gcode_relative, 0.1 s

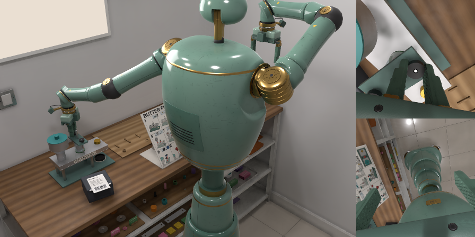R 347 26 582, 0 0 -100, 0 -100 0, 110. L -299 671 197, 0 0 -100, 78 62 0, 23. Base. Camera -934 -829 1113, 58 65 -48, 73 -68 -3

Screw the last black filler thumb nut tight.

T2 G91 G1 X0.0 Y0.0 Z0.0 A0.0 B0.0 C-12.1 S0.4
